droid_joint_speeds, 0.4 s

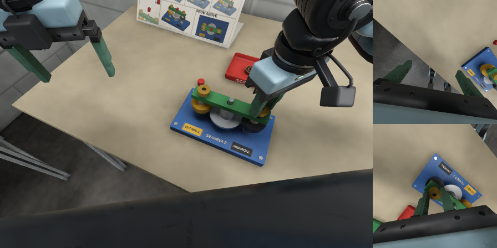R joints 128 50 -83 130 -79 97 -119, 388 -193 119, 0 -1 -100, -34 94 0, 28. L joints 140 39 -89 108 -73 98 -110, 469 164 185, 0 0 -100, 0 -100 0, 110. Torso joints 345. Camera 201 -9 408, 50 -6 -86, -13 -99 0

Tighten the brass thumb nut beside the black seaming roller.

[0.08, 0.01, -0.13, 0.00, 0.01, -0.09, 2.07, 0.83, -0.02, 0.00, -0.01, 0.00, -0.01, -0.01, 0.00, 0.00, 0.007]
